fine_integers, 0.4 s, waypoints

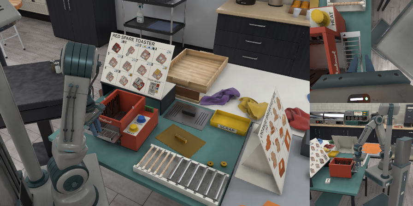R 194 280 131, 15 -16 -98, -72 -69 0, 21. Base. Camera 136 -634 913, 28 77 -58, 94 -35 0
19392,27993,13110,27991,-11895,3050,2104,0,0,0

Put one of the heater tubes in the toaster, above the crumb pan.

21038,24625,16721,29313,-9013,2664,2104,-1,1,-2
